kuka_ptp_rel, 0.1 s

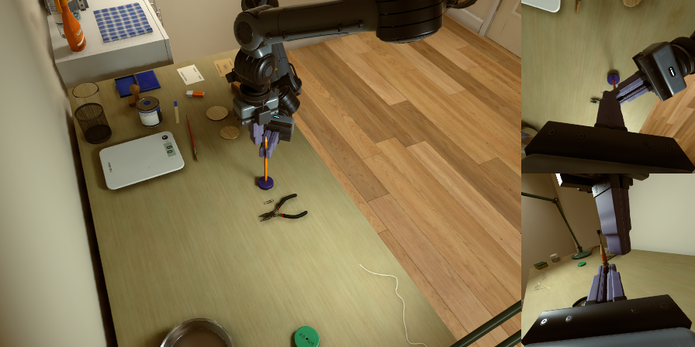R joints 48 6 -111 78 46 -15 -127, 476 218 883, 64 77 0, 77 -64 0, 7. L joints 105 34 -120 100 -67 9 -112, 498 206 929, 0 0 -100, -100 -7 0, 0. Torso joints 495. Base. Camera 774 869 1611, -26 -61 -75, -92 40 0

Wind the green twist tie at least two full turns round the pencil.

R: GRIP(7.0)
L: PTP_REL {A1 0.01, A2 0.07, A3 -0.04, A4 -0.04, A5 0.01, A6 0.01, A7 -0.11}
